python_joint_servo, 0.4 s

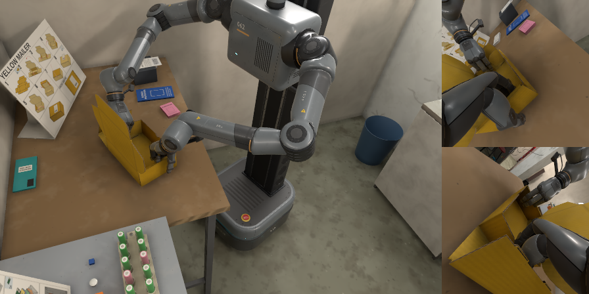R joints 27 66 -43 104 93 -44 -73, 561 -230 838, 38 0 -92, 0 100 1, 0, tips 17 38 123, 24 51 125, 6 53 124, -14 43 57. L joints 56 44 -72 102 76 -51 -31, 518 -1 843, 14 10 -98, 7 99 11, 37, tips 17 -20 123, 26 -74 125, 6 -74 124, -13 -39 65. Torso joints 673. Base. Camera 909 672 1743, -49 -49 -72, -75 66 5
right.servo_j([0.477, 1.158, -0.757, 1.815, 1.619, -0.763, -1.271])
right.gripper.move(0.000)
right.move_thumb(0.017, 0.038, 0.123)
right.move_index(0.024, 0.051, 0.125)
right.move_middle(0.006, 0.053, 0.124)
right.move_ring(-0.014, 0.043, 0.057)
left.servo_j([0.982, 0.760, -1.257, 1.786, 1.326, -0.893, -0.546])
left.gripper.move(0.037)
left.move_thumb(0.017, -0.020, 0.123)
left.move_index(0.026, -0.074, 0.125)
left.move_middle(0.006, -0.074, 0.124)
left.move_ring(-0.013, -0.039, 0.065)
torso.move(0.673)
base.move(0.000, 0.000, 0.000)

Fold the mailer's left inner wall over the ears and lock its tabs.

right.servo_j([0.478, 1.150, -0.763, 1.801, 1.621, -0.767, -1.279])
right.move_thumb(0.023, 0.067, 0.109)
right.move_index(0.022, 0.032, 0.116)
right.move_middle(0.006, 0.043, 0.119)
right.move_ring(-0.013, 0.043, 0.057)
left.servo_j([1.001, 0.768, -1.235, 1.789, 1.384, -0.941, -0.539])
left.gripper.move(0.045)
left.move_thumb(0.017, -0.016, 0.123)
left.move_index(0.026, -0.078, 0.125)
left.move_middle(0.006, -0.078, 0.124)
left.move_ring(-0.013, -0.043, 0.076)
torso.move(0.672)
